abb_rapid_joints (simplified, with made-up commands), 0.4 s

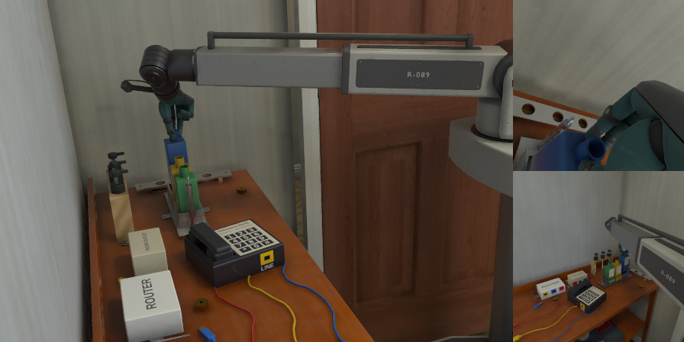R joints 27 93 299 -37 -93 89, 705 -457 202, 0 0 -100, -47 -88 0, 15, tips 15 30 122, 24 62 123, 6 58 123, -8 29 64, -17 31 56. Torso joints 661. Base. Camera 936 1016 666, -27 -89 -37, -95 31 -7
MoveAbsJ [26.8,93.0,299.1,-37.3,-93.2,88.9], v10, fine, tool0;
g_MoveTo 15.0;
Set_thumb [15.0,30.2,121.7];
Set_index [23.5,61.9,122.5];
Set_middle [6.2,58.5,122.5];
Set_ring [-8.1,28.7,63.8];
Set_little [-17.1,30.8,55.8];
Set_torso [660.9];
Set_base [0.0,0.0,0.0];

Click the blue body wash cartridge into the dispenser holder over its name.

MoveAbsJ [26.8,92.9,299.9,-37.2,-93.3,89.3], v10, fine, tool0;
g_MoveTo 0.4;
Set_thumb [17.3,47.3,115.6];
Set_index [21.9,52.0,119.7];
Set_middle [5.8,51.3,119.4];
Set_ring [-8.6,29.1,62.4];
Set_little [-16.4,30.7,56.5];
